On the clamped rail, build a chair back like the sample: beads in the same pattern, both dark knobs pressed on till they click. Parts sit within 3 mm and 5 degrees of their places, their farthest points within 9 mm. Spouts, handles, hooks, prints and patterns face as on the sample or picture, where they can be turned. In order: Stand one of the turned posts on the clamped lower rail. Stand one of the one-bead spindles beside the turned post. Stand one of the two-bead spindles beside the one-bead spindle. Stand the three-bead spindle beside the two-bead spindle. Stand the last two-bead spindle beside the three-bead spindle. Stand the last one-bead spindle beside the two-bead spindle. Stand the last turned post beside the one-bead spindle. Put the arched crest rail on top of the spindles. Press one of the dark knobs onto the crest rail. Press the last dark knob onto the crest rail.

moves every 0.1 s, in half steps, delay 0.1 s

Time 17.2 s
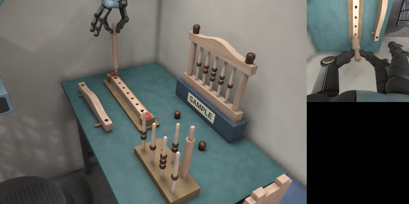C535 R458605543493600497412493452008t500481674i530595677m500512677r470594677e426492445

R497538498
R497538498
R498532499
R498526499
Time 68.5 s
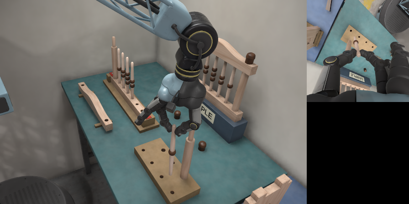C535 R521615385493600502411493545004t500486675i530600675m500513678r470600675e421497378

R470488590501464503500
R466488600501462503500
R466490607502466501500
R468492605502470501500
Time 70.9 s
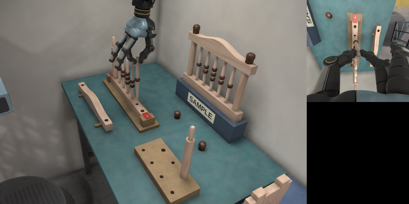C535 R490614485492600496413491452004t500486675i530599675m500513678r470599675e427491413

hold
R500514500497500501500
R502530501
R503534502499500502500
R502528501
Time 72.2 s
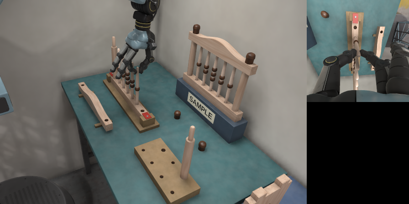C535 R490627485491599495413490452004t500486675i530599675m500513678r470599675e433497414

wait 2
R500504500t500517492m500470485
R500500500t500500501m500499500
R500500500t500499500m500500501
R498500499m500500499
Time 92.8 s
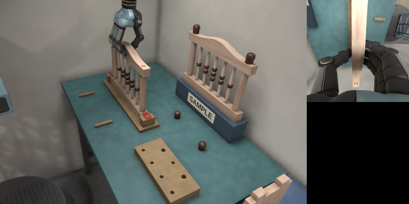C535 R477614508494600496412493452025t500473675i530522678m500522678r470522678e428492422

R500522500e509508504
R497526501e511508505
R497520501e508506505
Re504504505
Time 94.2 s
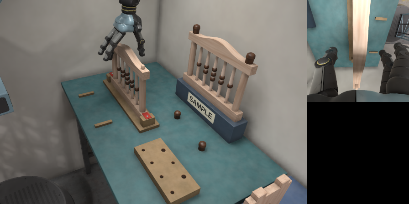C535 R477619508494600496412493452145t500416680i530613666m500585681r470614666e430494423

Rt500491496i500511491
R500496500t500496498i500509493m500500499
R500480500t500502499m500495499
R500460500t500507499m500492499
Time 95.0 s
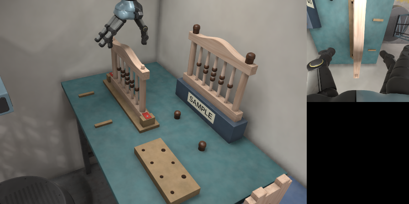C535 R479603506495600496412494452133t500421676i530625657m500577678r470623659e424489421

R576470430501510503500t500506500m500489500
R582494425500520500500t500506499m500489500
R582510425500524500500t500506499m500489500
R581518423500524500500t500507499m500489500
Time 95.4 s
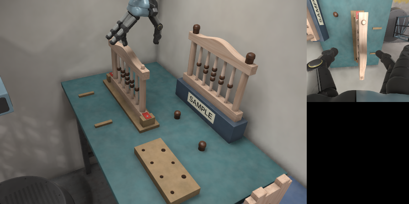C535 R494597491494600497408493461111t500429676i530625657m500563678r470623659e424489414

R581526423498522499500t500508500m500489500
R579530425499520497500t500509500m500488500
R578530427499518497500t500509500m500488500
R578532427498516499500t500509500m500488500
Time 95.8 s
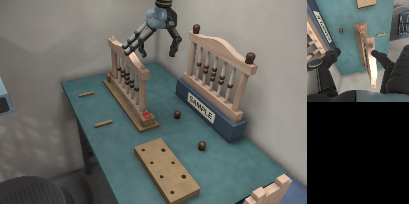C535 R514604473494600498403493477086t500439676i530625657m500548678r470623659e432496407

R578534427498516499500t500509500m500495500
R577536429501518498500t500509500m500495500
R576536427499520497500t500509500
R575542429499520497500t500510500m500497500e539548477
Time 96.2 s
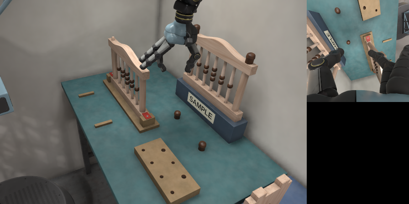C535 R530611457493600499401493491068t500449676i530625657m500540678r470623659e440506403

R572550432499522497500t500506500m500499500
R570558433499526497500t500508499i500498502m500485497r500500499
R565566440499524497500t500501500i500499500m500499500r500502498
R561574446499520497500t500503500
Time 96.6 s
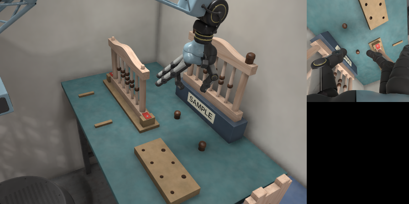C535 R546623442494600500401494508052t500456675i530624658m500532677r470620661e449518399

R553584451499516497500t500503500i500502498r500503497
R544592457499512497500r500505496
R536598466499512497500t500502500
R529602474498512499500
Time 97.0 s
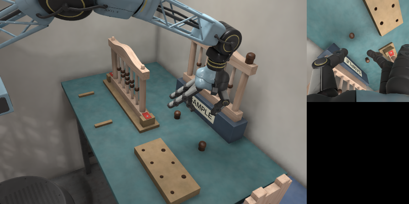C535 R555640434494600501402494517056t500458676i530622659m500538678r470622660e456529398

R520600484501512498500r500503497
R513592492501512498500
R505570496499508497500
R500548500498506499500r500503497e508526495
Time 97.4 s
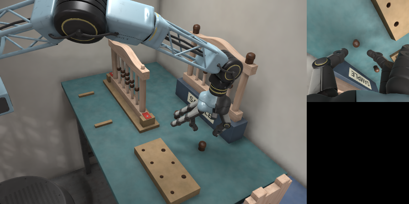C535 R559662430494600502404494527056t500459676i530623659m500538678r470622659e463544398

R499522502e503514495
hold
hold
hold
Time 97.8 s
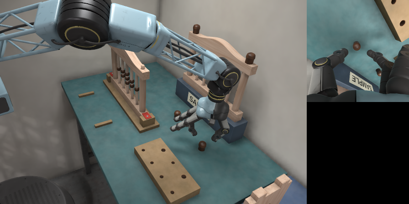C535 R559665430495600501404495528056t500459676i530623659m500538678r470622659e464546398

hold
hold
R500500500
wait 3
R499512502t500501500i500502498m500498500r500502498
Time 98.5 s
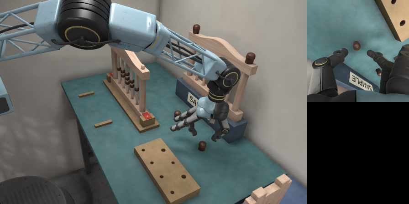C535 R559665430495600501404495528056t500459676i530623659m500538678r470622659e464546398

R501528503t500505500m500495500
R501544503
R502550501t500505500m500495500r500503497
R502544501t500505500m500495500
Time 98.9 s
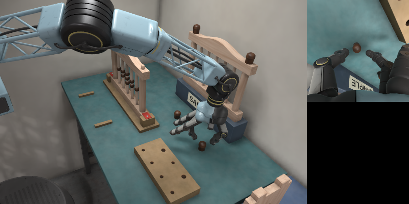C535 R559672430494600501404494528048t500462676i530622659m500534678r470621660e465549398

R502530501t500505500m500495500
R499514502t500505500m500495500
Rt500505500m500495500
R500500500t500504500m500495500
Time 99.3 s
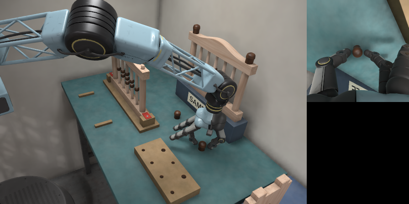C535 R559678431495600501404494528037t500468676i530622659m500528678r470621661e466554399

Rt500504500m500495500
Rt500504500m500495500
Rt500504500m500495500
Rt500501500m500499500
Rt500513496i500501499m500479492r500502498
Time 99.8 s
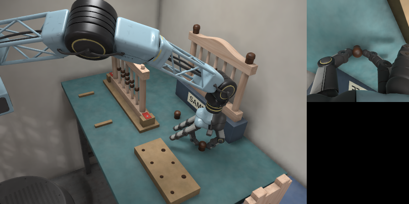C535 R559678430495600501404495528027t500472676i530622659m500523678r470621661e466554399

Rt500526489i500497502m500461479r500498501
Rt500536482i500494505m500450467r500495504
R500496500i500493506m500452469r500494505
R500482500501498498500t500536483i500494504m500451469r500495503
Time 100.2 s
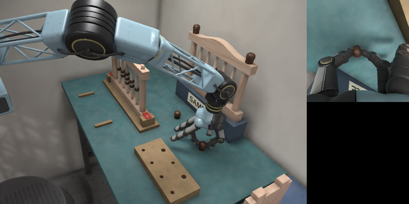C535 R559678430495600501404495528022t500474675i530616664m500520677r470615665e466554399

R500460500501496498500t500535483i500495503r500496502
R498434499500494500500i500495503r500496502
R496414502500492500500i500493504r500492505
R492400505500490500500i500493504r500492505
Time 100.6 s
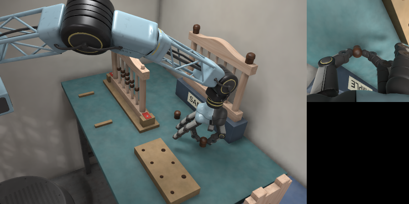C535 R559670430496600501403495526022t500474675i530609669m500520677r470609669e465548398

R490394508499488502500i500493504r500493504
R483394515499488502500i500494503
R476396523502488501500
R467398526502490501500i500497501r500497501
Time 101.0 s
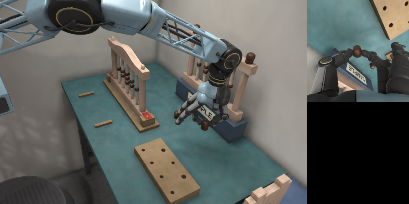C535 R556645433496600501401495516022t500474675i530600674m500520677r470600674e457531398

R462404530499488502500i500497501e465440499
R453412539499480502500i500497501r500497501e462440499
R445420545500470500500i500497501r500497501
R437428552502468501500
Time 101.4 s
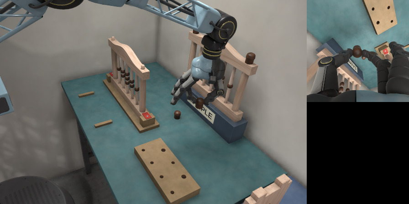C535 R549627439495600500400495507022t500474675i530596676m500520677r470597675e451521398

R431436558501470503500
R428446560501472503500
R422454562500472500500
R422460562500470500500
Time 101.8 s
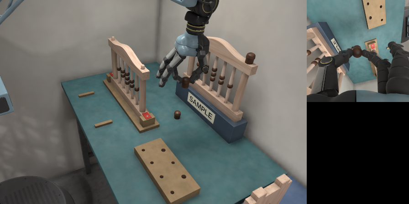C535 R532612453496600499402496481022t500474675i530594676m500520677r470595676e439504400

R424462563501468503500
R427466558501466503500
R433470552502466501500
R432472549502478501500e471474505
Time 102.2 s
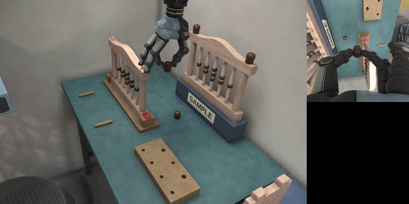C535 R518605464496600498408496461022t500474675i530594676m500520677r470595676e432497402

R435474546
R446482532
R459488519
R480496506
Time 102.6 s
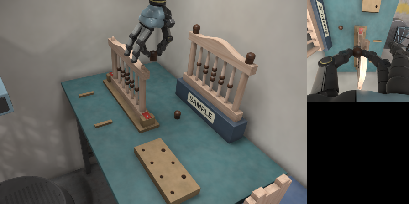C535 R504600474496600498412496452022t500474675i530594676m500520677r470595676e425491404

R494500501
hold
hold
hold
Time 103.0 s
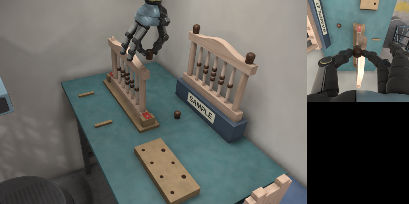C535 R502599475496600498412496452022t500474675i530594676m500520677r470595676e424490404

hold
hold
R486504496
R473508490497500501500
R470516488
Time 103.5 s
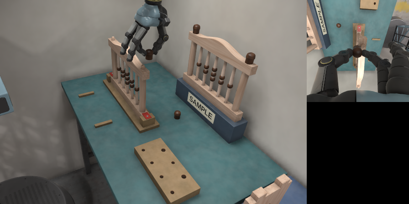C535 R501600474496600498412495452022t500474675i530594676m500520677r470595676e423490404

R475524491
R487524494499500502500
R495520497
R500520500
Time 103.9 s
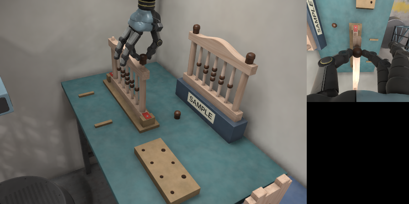C535 R496605472495600497412494452022t500474675i530594676m500520677r470595676e422489403

R502520501
R503520502
R503522502
R502520501
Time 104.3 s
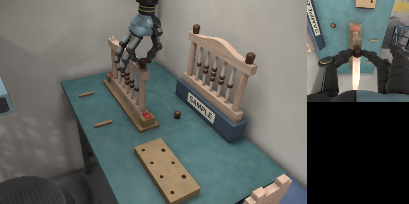C535 R496609472495600497412494452022t500475675i530594676m500520677r470595676e424490404

R500520500
hold
hold
R498510499t500526489m500460479
R498500499t500509497m500485495
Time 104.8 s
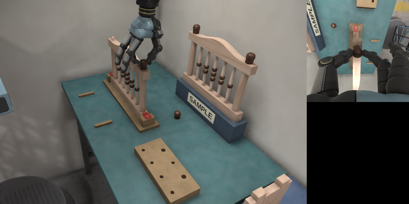C535 R496610473495600497412494452022t500475674i530594676m500520677r470595676e424490404

Rt500499500m500499500
Rm500501500
hold
Rt500500499
Rt500498500m500501500
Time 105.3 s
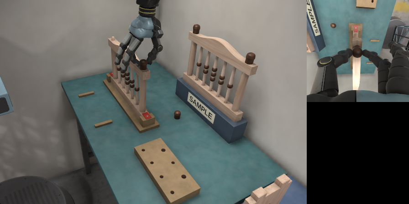C535 R496610473495600497412494452027t500473675i530594676m500523678r470595676e424490404

R500498500t500492500i500510495m500508500r500510495
R500484500t500487501i500517491m500514500r500519489
R500466500t500486501i500517491m500515500r500520488
R510454492t500492501i500516489m500509500r500518488
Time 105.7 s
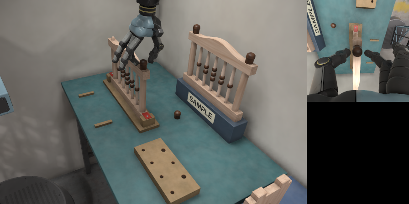C535 R496608473495600497412494452045t500464675i530607670m500533678r470608669e423490404

R526456481i500514490r500511492
R545490467500510500500t500500501i500511492r500507494
R559532457500524500500t500501500i500506495r500504496
R568562454500530500500t500501500i500502498
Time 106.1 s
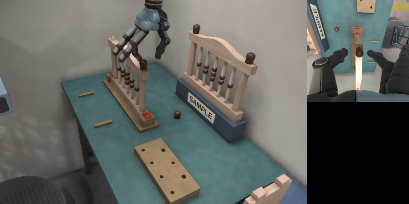C535 R503603467495600497410494457057t500459676i530624658m500539678r470622659e422489403

R570570450500532500500i500502498
R569574449501530498500
R568574451499528497500r500501500
R568576454499530497500e553556489
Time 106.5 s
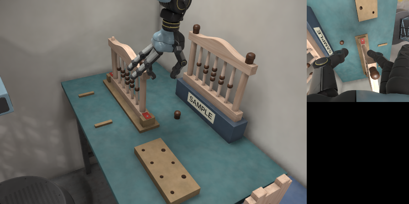C535 R520620455494600499402494481056t500459676i530623659m500539678r470625657e436502400

R569578459499530497500
R567578467499532497500
R562576481499536497500
R555572507499538497500
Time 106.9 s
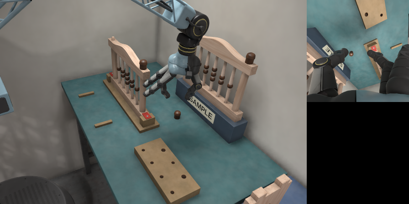C535 R532634448494600500400494502056t500459676i530623659m500539678r470625657e445512399

R545570537501538498500
R524552573498536499500
R501530598498532499500
R486522606499530497500
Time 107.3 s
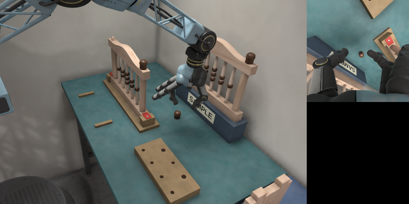C535 R540647458494600501405494529056t500459676i530623659m500539678r470625657e455524407

R485532597499530497500
R487554575501526498500
R490570556501518498500
R495566530500510500500
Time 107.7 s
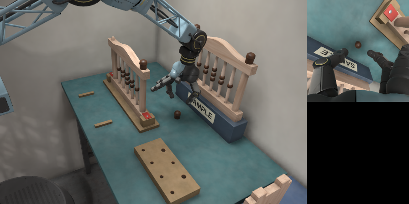C535 R538656477495600502413495548056t500459676i530623659m500539678r470625657e458527421

R497550515500506500500
R498526503
R498508499
hold
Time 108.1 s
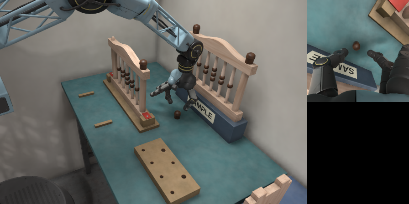C535 R537665480495600502415495552056t500459676i530623659m500539678r470625657e461532425

hold
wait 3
R500514500t500503500i500502498m500498500
R502528501t500505500m500496500
R503542502t500505500m500496500
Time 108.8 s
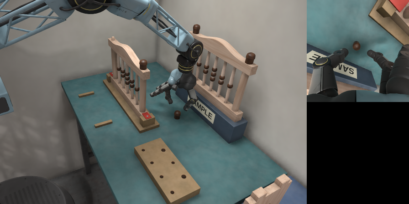C535 R537666480495600502415495552055t500460676i530623659m500538678r470625657e461533425

R501548503t500505500m500496500
R499544502t500505500m500496500
R500532500t500505500m500496500
R500516500t500505500m500496500
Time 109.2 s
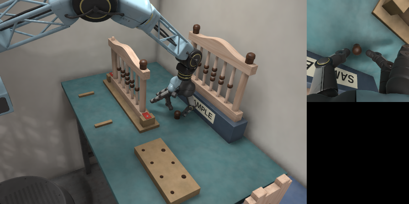C535 R538676480495600502415495552043t500466676i530622660m500533678r470625657e464540427

R500504500t500505500m500496500
Rt500505500m500496500
Rt500505500m500496500
Rt500505500m500496500
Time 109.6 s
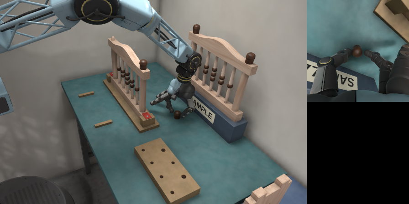C535 R538678480495600502415495552034t500471676i530622660m500529678r470625657e464540427

Rt500505500m500496500
Rt500505500m500496500
Rt500507498i500502498m500490497r500499501
Rt500520492i500499501m500469487r500496503
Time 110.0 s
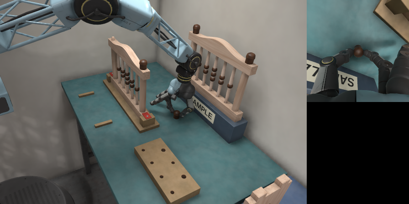C535 R538678480495600502415495552027t500476676i530622660m500526678r470625657e464540427

Rt500532484i500496504m500452473r500493506
R498496499t500535481i500493506m500450469r500493506
R500480500t500536481i500492506m500449469r500492506e495490490
R499460502i500492506r500492506
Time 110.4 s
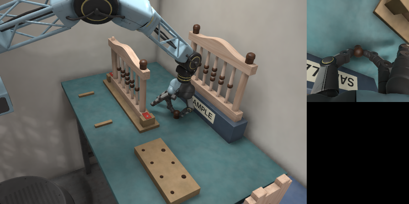C535 R538677480495600502415495552023t500478675i530616664m500524677r470618663e464540426

R494438517t500531485i500492505m500454475r500492506
R486424536t500525489i500492505m500461481r500492505
R477420557500494500500t500520492i500492505m500468487r500492505
R472424572500484500500t500516494i500492505m500474490r500493504
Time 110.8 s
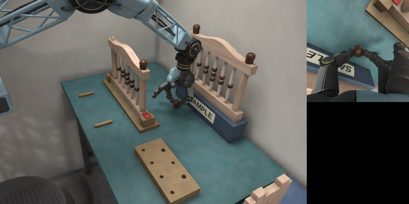C535 R536663486496600502414495551023t500477675i530606671m500524677r470607671e461533426

R468430582500476500500i500495503r500493504
R466432585500470500500i500499500
R467434584499470502500t500519493m500471488r500497501
R468434586499472502500t500522491i500500499m500466485
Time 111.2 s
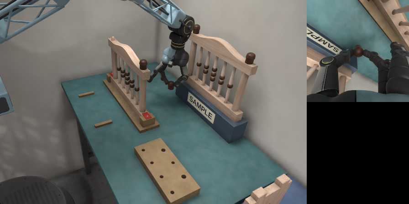C535 R529648503496600502406495534024t500477675i530600674m500524678r470600675e456525434

R467436588500474500500t500526489i500498501m500461481r500499500
R462438588500474500500t500529486i500496502m500457477r500497501
R463436586500474500500i500495502r500496502
R462436585502474501500t500523490i500496502m500464483r500495502
